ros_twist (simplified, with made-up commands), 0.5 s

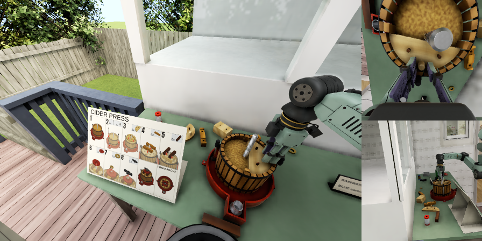R 612 -151 959, 1 0 -100, 98 22 1, 26. Base. Head 22 40. Camera 235 32 1349, 71 29 -64, 38 -93 0

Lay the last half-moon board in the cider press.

twist: {linear: {x: 0.016, y: 0.011, z: 0.095}, angular: {x: 0.00, y: 0.00, z: 0.06}}
gripper: {position: 0.026}
cmd_vel: {linear: {x: 0.000, y: 0.000}, angular: {z: 0.000}}
head: {pan: 0.00, tilt: 0.00}
